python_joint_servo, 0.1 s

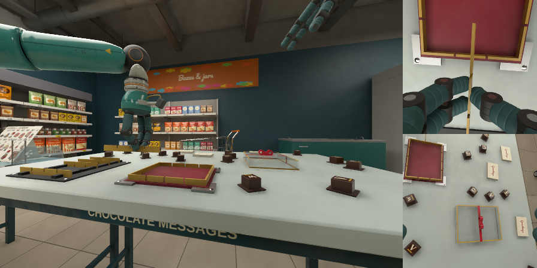R joints 141 59 -66 61 122 -90 32, 595 -89 369, 21 58 -79, 93 13 34, 126, tips 0 -75 146, 12 74 147, -12 74 147. L joints 99 93 -55 113 -79 96 -125, 468 330 78, 3 2 -100, -99 -15 -4, 0, tips 0 7 144, 12 -6 146, -12 -6 146. Torso joints 365. Base. Head 20 0. Camera 177 31 110, 94 35 0, 35 -94 0
right.servo_j([2.466, 1.037, -1.160, 1.073, 2.122, -1.579, 0.562])
right.gripper.move(0.126)
right.move_thumb(0.000, -0.075, 0.146)
right.move_index(0.012, 0.074, 0.147)
right.move_middle(-0.012, 0.074, 0.147)
left.servo_j([1.729, 1.619, -0.967, 1.965, -1.373, 1.677, -2.187])
left.gripper.move(0.000)
left.move_thumb(0.000, 0.007, 0.144)
left.move_index(0.012, -0.006, 0.146)
left.move_middle(-0.012, -0.006, 0.146)
torso.move(0.365)
base.move(0.000, 0.000, 0.000)
head.move(0.354, -0.001)

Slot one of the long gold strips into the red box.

right.servo_j([2.471, 1.037, -1.159, 1.068, 2.122, -1.582, 0.562])
left.servo_j([1.791, 1.468, -0.972, 1.950, -1.413, 1.715, -2.055])
left.move_thumb(0.000, -0.015, 0.132)
left.move_index(0.012, 0.011, 0.137)
left.move_middle(-0.012, 0.011, 0.137)
torso.move(0.364)
